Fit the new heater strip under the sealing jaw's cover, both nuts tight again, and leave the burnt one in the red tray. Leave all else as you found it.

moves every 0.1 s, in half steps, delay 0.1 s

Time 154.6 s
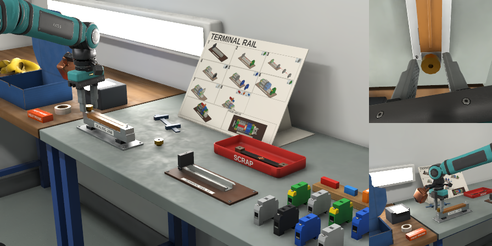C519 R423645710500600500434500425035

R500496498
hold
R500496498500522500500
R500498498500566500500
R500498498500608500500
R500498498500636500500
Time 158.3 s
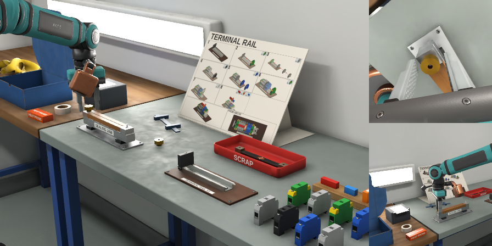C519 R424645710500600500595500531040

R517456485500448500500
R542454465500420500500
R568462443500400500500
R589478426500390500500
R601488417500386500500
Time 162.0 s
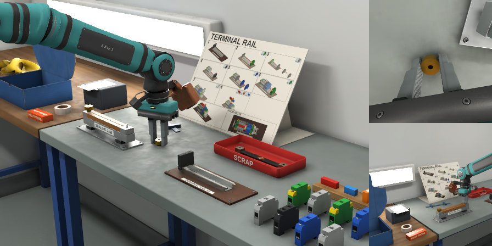C519 R480659666500600500414500551025

hold
R498486498502480500500
R498472498502456500500
R498454498502424500500
R498440498500400498500
R498430498500382498500
R498426498500372500500
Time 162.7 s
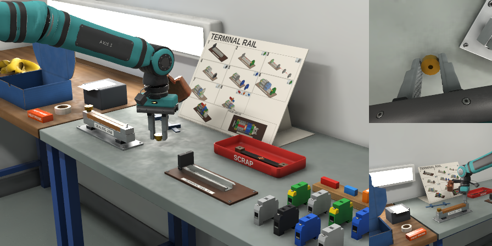C519 R480654666500600500402500521025

R496426500500368500500
R492430501500368500500
R478442500500366500500
R464456500500366500500
R448472502498366500500
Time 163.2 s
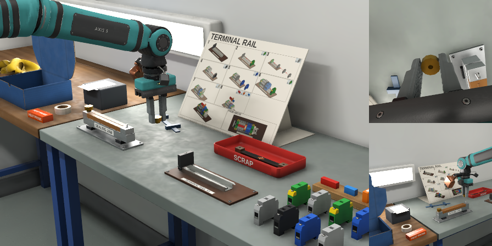C519 R479640666500600501422501438025

R436486502498366500500
R428492503498366500500
R426496503500366500500
R428498503500370502500
R432500503500380502500
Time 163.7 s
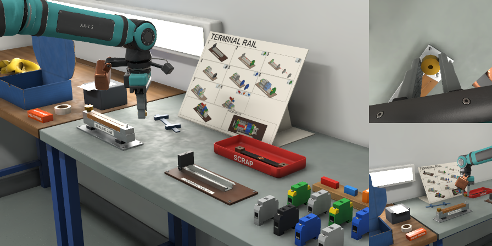C519 R467637667501600500501500400025

R446512502500408500500
R464522500500438500500
R480520499500466500500
hold
R496504500
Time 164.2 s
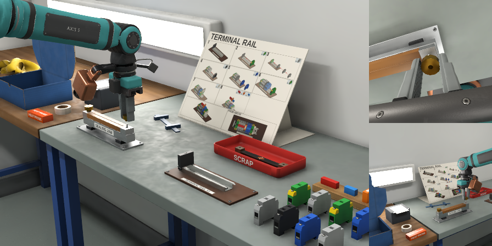C519 R458640667500600500558500418025

hold
hold
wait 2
R498502498
R498506498
R498510498
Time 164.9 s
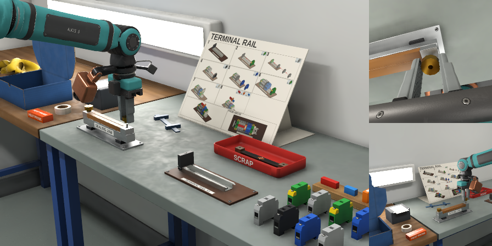C519 R457641667500600500560500420025

R498512498
R498512498
R498510498
R500506498
hold
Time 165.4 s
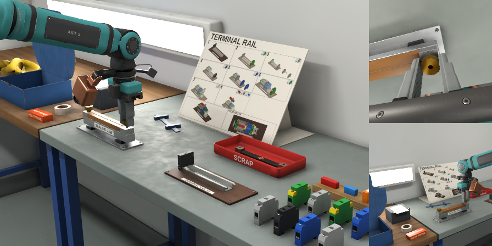C519 R457644667500600500560500420025

hold
R498500498500546500500
R498500498500594500500
R498500498500632500500
R498500498500648500500
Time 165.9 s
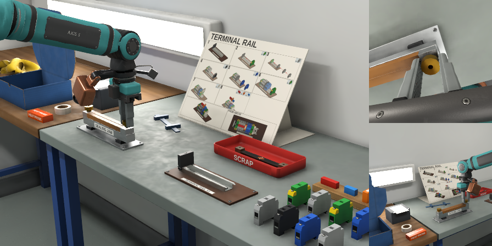C519 R457644667500600500545500411025

R498500498500652500500
R498500498500654500500
R498500498500656500500
R498500500500656500500
R498500500500656500500
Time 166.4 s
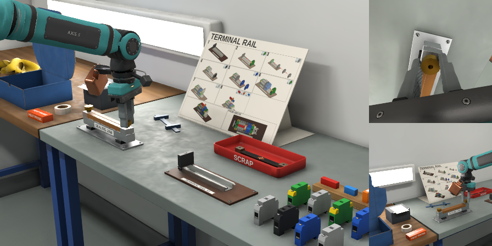C519 R457644667500600500448500415025

R498500500500656500500
R498500500500656500500
R498500500500654500500
R500500500500654500500
R500500500500654500500
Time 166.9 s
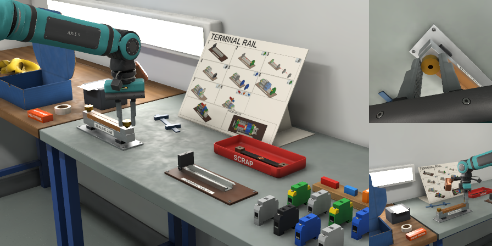C519 R457644667500600500400500503025

R500500500500656500500
R500500500500656500500
R500500500500656500500
R500500500500656500500
R500500500500656500500
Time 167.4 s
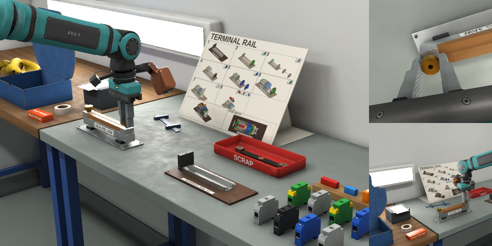C519 R457644667500600500452500588025

R500500500500656500500
R500500500500654500500
R500500500500654500500
R500502498500654500500
R500502498500656500500
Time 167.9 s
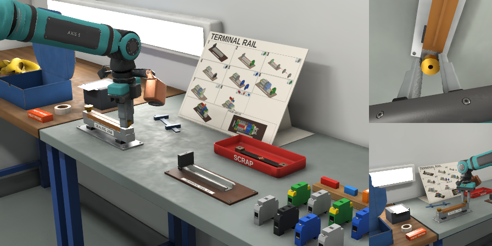C519 R457644667500600500552500585025

R500502498500656500500
R500502498500656500500
R500502498500656500500
R500502498500648500500
R498502498500608500500
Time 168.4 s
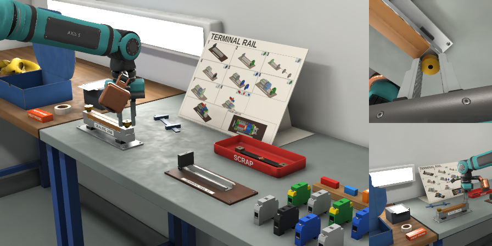C519 R457644667500600500600500497025

R498502498500564500500
hold
hold
hold
hold
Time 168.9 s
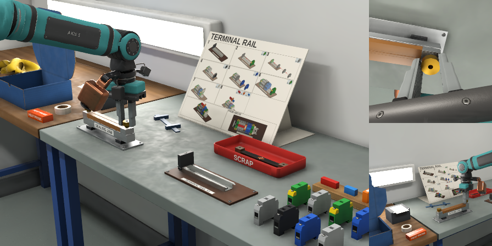C519 R457644667500600500587500451025

R498498498
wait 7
R498498498500500500511
hold
hold
hold
hold
hold
hold
R498498500500472500500
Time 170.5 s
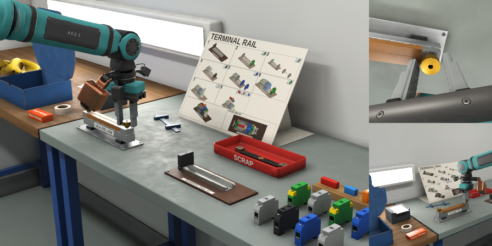C519 R457644667500600500587500451036

R498500498500428500500
R498500498500388500500
R500500498500362500500
R500498498500352500500
R498498498500348498500
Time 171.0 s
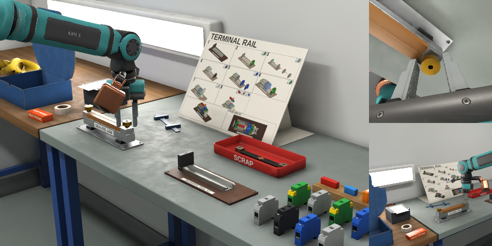C519 R457644667500600500600500507036

R498496498500346498500
R498496498502346498500
R498496500500346500500
R498498500500346500500
R498498500500346500500
